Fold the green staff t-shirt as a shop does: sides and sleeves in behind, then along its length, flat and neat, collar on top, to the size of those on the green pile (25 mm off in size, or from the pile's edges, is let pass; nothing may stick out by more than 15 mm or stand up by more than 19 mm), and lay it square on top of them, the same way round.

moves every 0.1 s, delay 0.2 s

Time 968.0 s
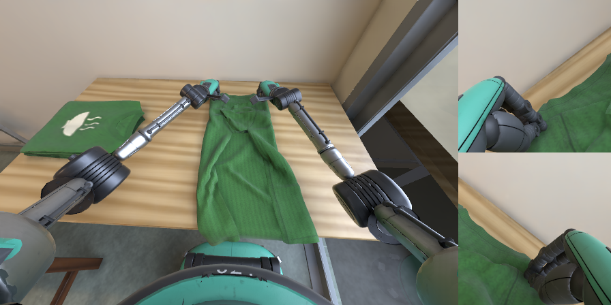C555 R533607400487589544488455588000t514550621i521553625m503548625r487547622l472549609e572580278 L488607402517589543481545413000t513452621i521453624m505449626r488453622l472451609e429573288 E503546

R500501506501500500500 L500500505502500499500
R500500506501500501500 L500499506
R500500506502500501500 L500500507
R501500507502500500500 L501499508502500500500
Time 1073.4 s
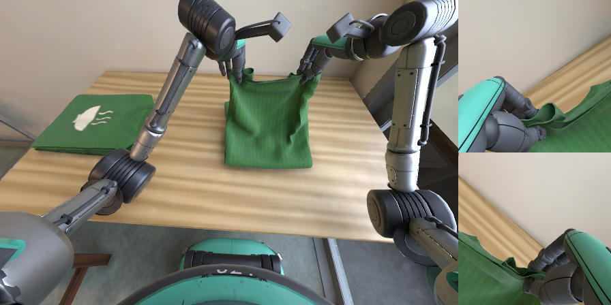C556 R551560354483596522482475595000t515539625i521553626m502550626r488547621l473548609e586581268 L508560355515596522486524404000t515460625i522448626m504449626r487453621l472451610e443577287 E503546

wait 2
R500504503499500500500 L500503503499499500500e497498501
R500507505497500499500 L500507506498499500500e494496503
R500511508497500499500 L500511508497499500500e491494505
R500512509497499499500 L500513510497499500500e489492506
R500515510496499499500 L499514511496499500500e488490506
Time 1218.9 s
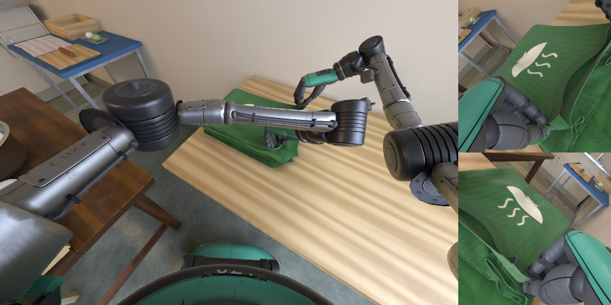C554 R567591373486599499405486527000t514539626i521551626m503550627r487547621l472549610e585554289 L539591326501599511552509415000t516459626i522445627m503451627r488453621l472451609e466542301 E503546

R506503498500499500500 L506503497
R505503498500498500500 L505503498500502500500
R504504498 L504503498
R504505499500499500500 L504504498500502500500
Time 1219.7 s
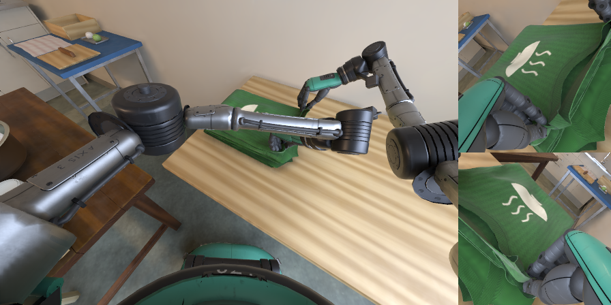C554 R571594372485599498404486524000t514539626i521551626m503550627r487547621l472549610e585553290 L543594324502599511548509413000t516459626i522445627m503451627r488453621l472451609e469544299 E503546

R502506500 L502506499500501500500
R502506500 L502506499
R501506500 L501506500500501500500
R501506500 L501506500500501500500
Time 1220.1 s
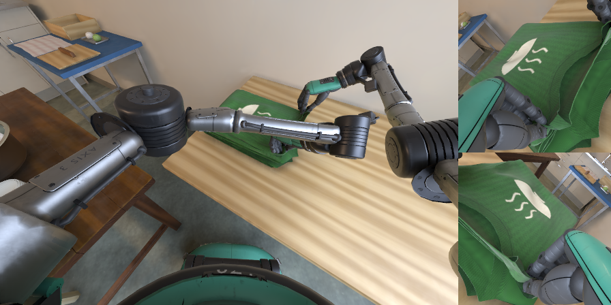C554 R572597372485599498404486524000t514539626i521551626m503550627r487547621l472549610e584552290 L544597324502599511547509412000t516459626i522445627m503451627r488453621l472451609e470544299 E503546

R501505500 L500505500
hold
hold
R500500500
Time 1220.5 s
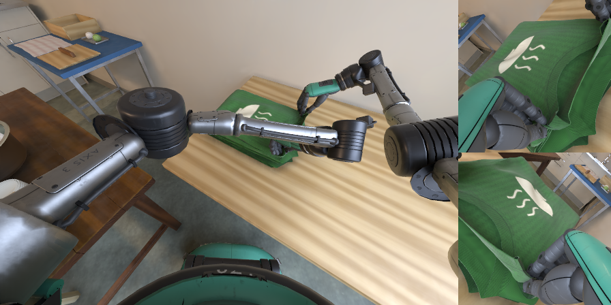C554 R572599372485599498404486524000t514539626i521551626m503550627r487547621l472549610e584552291 L545599324502599511546509412000t516459626i522445627m503451627r488453621l472451609e470545299 E503546

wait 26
R501500500t502520492i499490496m501494496r500501500l500501500 L501500499t500481493i498512496m501506497r499499501l500499500
Rt502508496i500500499m501503498r500508501l500506500 Lt499493497i498503498m501497499r499492501l498492501
R502500499t501494499i500512500m501513499r500513501l499515501 L501500498500501500500t499508499i499492499m501486499r500486501l499485501
R502500499t501488499i500517500m501514500r500514500l499517500 L501501498t499515499i499488499m501486500r500485500l500483500
R503500499t501486500i500517499m500516500r501509499l500511500 L501500498t499517499i500487499m501485499r501490499l501489499
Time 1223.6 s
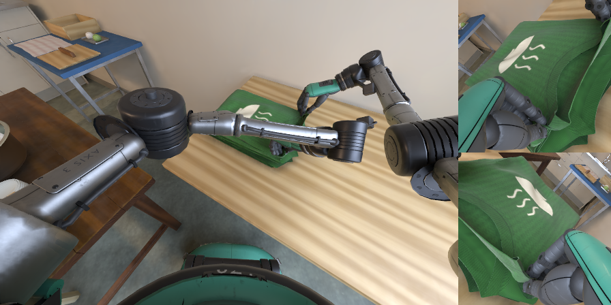C554 R573599372485599498404486524000t514538625i521551626m504552626r487552622l472552610e584552291 L545599324502599511546509412000t516459625i521445627m503449626r487449622l471447610e470545299 E503546

Rt500491500i500510499m500509500r500509499l501506499 L502500497t499511499i500492499r500492499l501494499
R502500499i500503500m500504500r500506500l501504499 L502499497500501500500t500503500i500498500m500496500l501496499
R503500499 L502500497l501497500
R504500499i500499500m500499500 L501500497500501500500
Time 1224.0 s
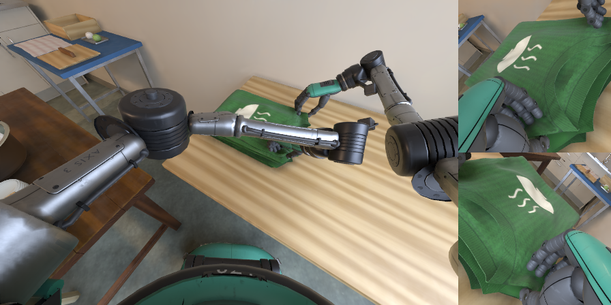C554 R574599371485599498404486524027t515526624i521568625m504568626r487565621l472567609e584552290 L545599323502599511545509411027t515474624i521432625m504432625r488435621l472432609e471545299 E503546

R503500499 L502500497
R503500498 L502500497500501500500
R504500498 L502500496500502500500
R505499498 L502500495499502500500
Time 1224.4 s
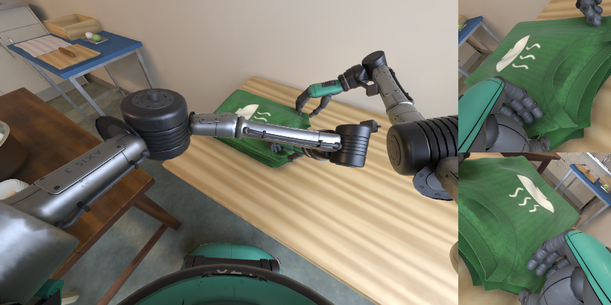C554 R575599371485599498404486524026t515526624i521567625m504568626r487567622l472569609e585551290 L546599322502599511544509411026t515474625i521433625m504432626r487433621l473430609e471546298 E503546

R504499498 L503500496499502500500
R504500498 L503500496499503499500
R505500498 L503500496
R506500498 L503499496499502499500
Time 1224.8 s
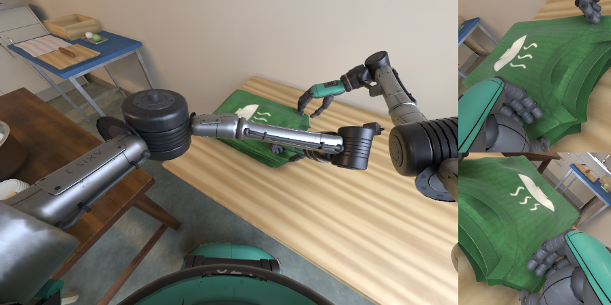C554 R577599370485599498404486524026t515526624i521567625m504567626r487568622l472569609e586552290 L547599320503599510542508409026t515474625i521433625m504432626r487433621l473430609e471546298 E503546

R505499498 L503499495499503500500
R505500498 L503500495500503500500
R506499498 L503500495500503500500
R506499497 L504499495499503500500
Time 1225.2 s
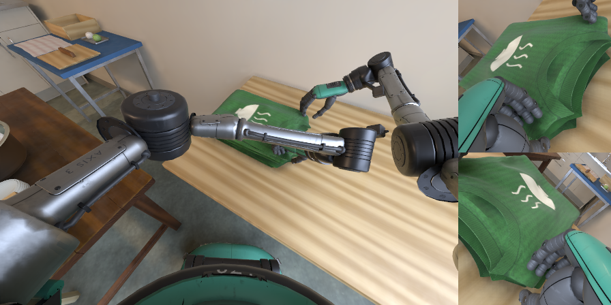C554 R579599370485599498404486524026t515526624i521567625m504567626r487568622l472569609e586551290 L548599318504600509538507408026t515474625i521433625m504432626r487432621l473430609e471546298 E503546

R506499497 L504499495499503500500
R506499497 L503499495499503500500
R505498498 L502498495500503499500
R503498499 L501498497500502499500
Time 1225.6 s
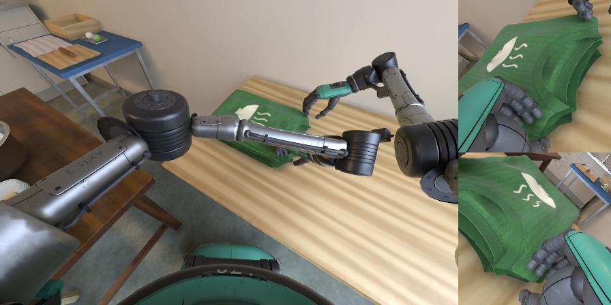C554 R581599369485599498404486524026t515526624i521567625m504567626r487568622l472569609e587551289 L550599316504600508534506406026t515474625i521433625m504432626r487432621l473430609e472546298 E503546

R502497499 L500497498499502500500
R501495499 L499495498
R501493498 L499493498499501499500
R501490498 L499491498499501499500e496493503
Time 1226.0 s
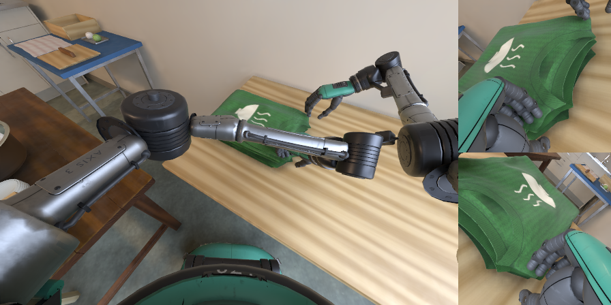C554 R583598368485599498404486524026t515526624i521567625m504567626r487568622l472569609e588551289 L550598315505600507531505405026t515474625i521433625m504432626r487432621l473430609e471545299 E503546

R501488498 L498489498499501499500
R500485499499501500500 L498486498499501499500
R499483499 L498484499499501499500
R499481499 L498483499499501499500
